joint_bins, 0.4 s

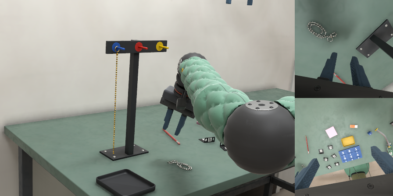R joints 122 7 -110 54 -56 97 -136, 922 60 505, 0 0 -100, 0 -100 0, 110. L joints 21 82 -22 118 72 -78 -24, 657 560 111, 32 2 -95, 78 55 28, 30. Torso joints 591. Camera -251 1274 482, 80 -55 -24, -55 -83 6

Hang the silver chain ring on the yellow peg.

128 128 128 128 128 128 128 255 147 99 115 111 135 77 159 69 128
